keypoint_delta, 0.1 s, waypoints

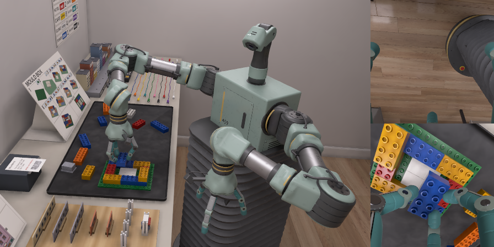R -183 747 1083, 2 100 0, -100 2 1, 34, tips 0 -29 147, 18 14 145, -18 14 145. L 144 710 782, 0 100 0, -55 0 83, 142, tips 0 82 147, 71 -41 147, -71 -41 147. Base. Camera 843, 4 48 88, 100 -8 0

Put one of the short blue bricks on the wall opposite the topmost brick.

R463515480479501501509499499t500510497i496495498m504495498 L501500500499499500499499500 B500501500
